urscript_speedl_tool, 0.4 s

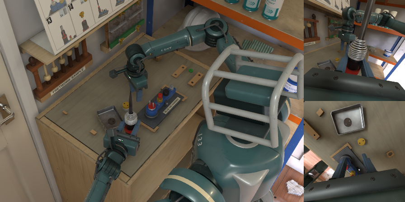R -23 1098 972, 1 100 -1, -48 1 88, 46. L -31 1013 767, 31 9 95, 95 0 -31, 35. Base. Camera 2101, 3 76 65, 100 -4 0

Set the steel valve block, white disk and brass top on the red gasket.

speedl(in_tool([0.051, 0.064, 0.103, 0.00, 0.01, -0.47]), a=5) # right
rq_move(148) # right
speedl(in_tool([0.000, 0.000, 0.000, 0.00, 0.00, 0.00]), a=5) # left
rq_move(195) # left
set_base([0.000, 0.000, 0.000])
